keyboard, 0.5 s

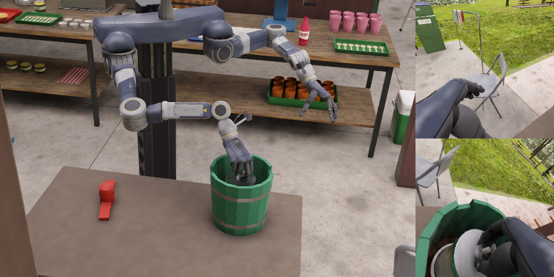R 145 1039 1486, 0 100 -2, 57 -2 -82, 20, tips 15 28 124, 24 63 124, 7 64 125, -10 43 56, -22 42 51. L 442 933 1735, -18 84 -52, -93 3 37, 96, tips 15 12 123, 21 -106 124, 4 -106 125, -13 -107 122, -28 -104 102. Base. Camera 1236, 1 51 86, 100 -3 0

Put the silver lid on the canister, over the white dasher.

R> f11 x15
